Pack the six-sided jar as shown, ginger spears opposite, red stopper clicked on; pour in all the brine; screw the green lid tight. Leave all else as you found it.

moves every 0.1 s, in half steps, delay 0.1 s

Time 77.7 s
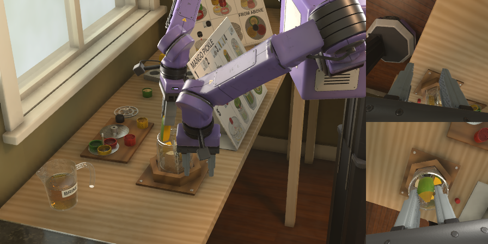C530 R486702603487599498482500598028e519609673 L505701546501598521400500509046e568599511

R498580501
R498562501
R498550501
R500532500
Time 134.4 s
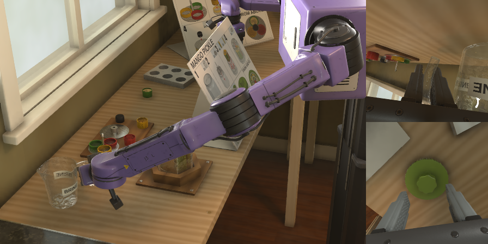C530 R541720765500600500434500575064e623666747 L433727589465553577409501458017e525657537

hold
hold
hold
hold
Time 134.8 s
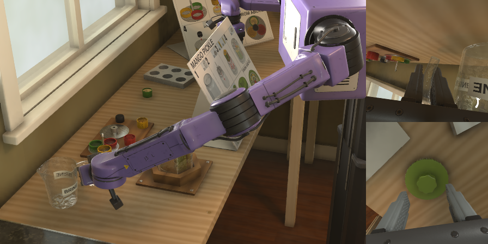C530 R541720765500600500434500575064e623666747 L433727589465553577409501458017e525657537

hold
hold
hold
hold
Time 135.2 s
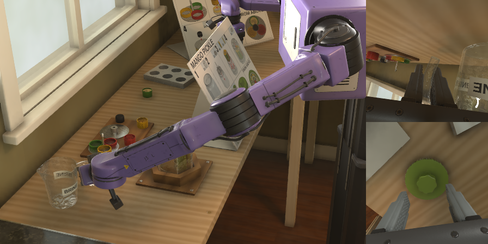C530 R541720765500600500434500575064e623666747 L433727589465553577409501458017e525657537

hold
hold
hold
hold
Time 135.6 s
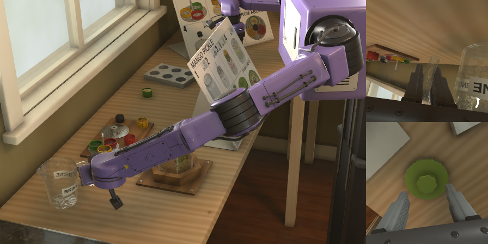C530 R541720765500600500434500575064e623666747 L433727589465553577409501458017e525657537

hold
hold
hold
hold
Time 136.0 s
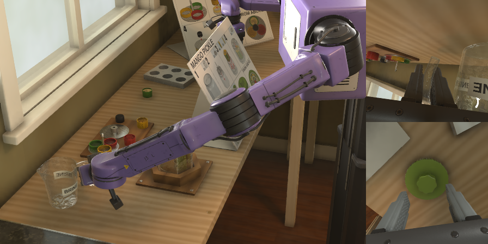C530 R541720765500600500434500575064e623666747 L433727589465553577409501458017e525657537

hold
hold
hold
hold
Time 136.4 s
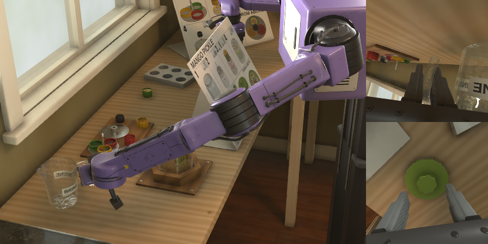C530 R541720765500600500434500575064e623666747 L433727589465553577409501458017e525657537

hold
hold
hold
hold
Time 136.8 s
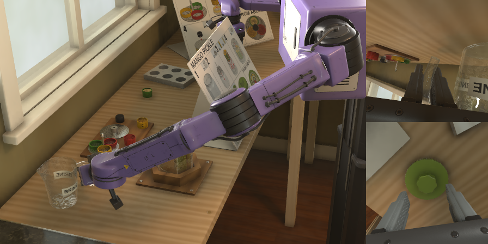C530 R541720765500600500434500575064e623666747 L433727589465553577409501458017e525657537

hold
hold
hold
hold
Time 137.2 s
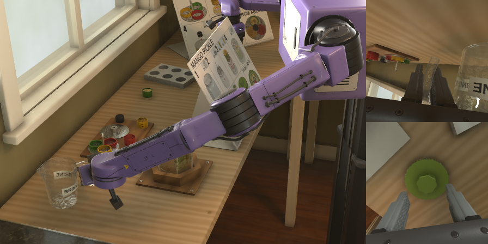C530 R541720765500600500434500575064e623666747 L433727589465553577409501458017e525657537

hold
hold
hold
hold
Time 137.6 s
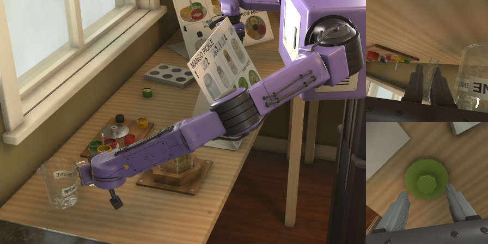C530 R541720765500600500434500575064e623666747 L433727589465553577409501458017e525657537

hold
hold
hold
hold
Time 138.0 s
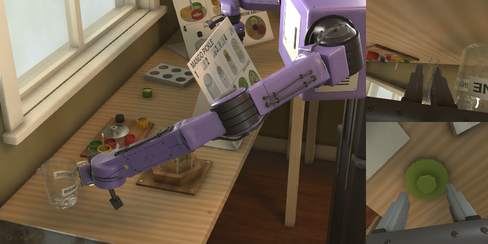C530 R541720765500600500434500575064e623666747 L433727589465553577409501458017e525657537

hold
hold
hold
hold
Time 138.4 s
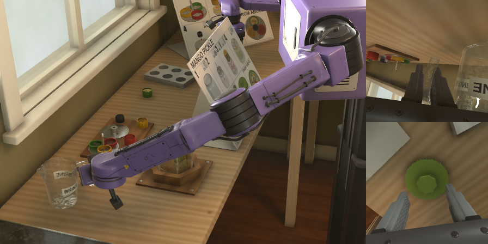C530 R541720765500600500434500575064e623666747 L433727589465553577409501458017e525657537

hold
hold
hold
hold
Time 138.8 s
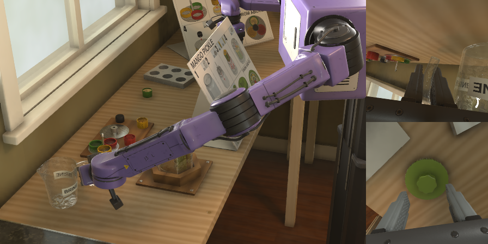C530 R541720765500600500434500575064e623666747 L433727589465553577409501458017e525657537

hold
hold
hold
hold
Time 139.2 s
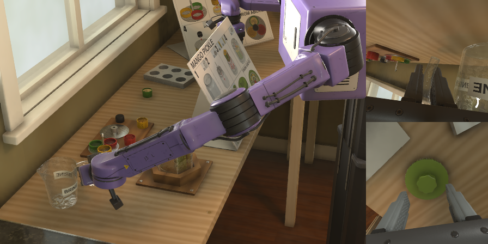C530 R541720765500600500434500575064e623666747 L433727589465553577409501458017e525657537

hold
hold
hold
R502518499500492500500e501488502 L500498500500500500521
